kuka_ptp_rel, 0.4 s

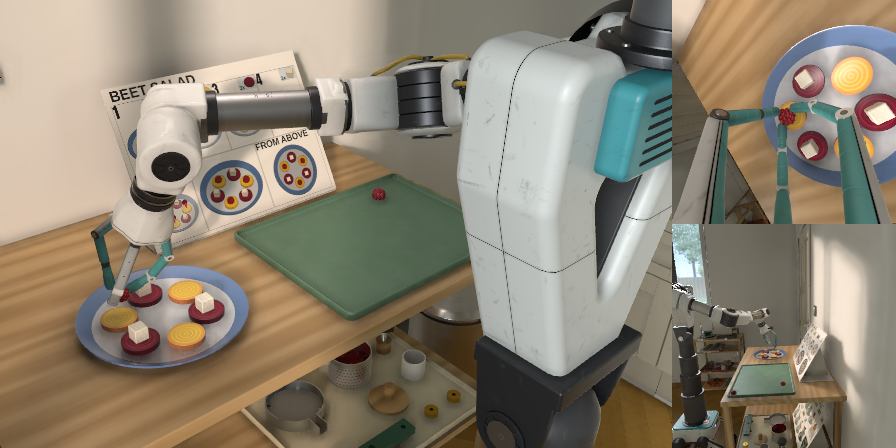R joints 66 8 -78 73 -133 71 44, 631 152 59, 41 16 -90, -84 -33 -44, 22, tips 0 -14 197, 18 6 198, -18 7 198. Torso joints 473. Base. Camera -251 497 686, 65 -58 -49, -65 -76 2

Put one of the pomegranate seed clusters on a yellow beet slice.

PTP_REL {A1 -1.19, A2 -0.76, A3 -0.56, A4 -1.99, A5 -0.70, A6 -1.49, A7 -0.33}
GRIP(6.9)
SET_index({index_x 1.1, index_y 0.2, index_z 0.8})
SET_middle({middle_x -1.8, middle_y 0.1, middle_z 0.5})
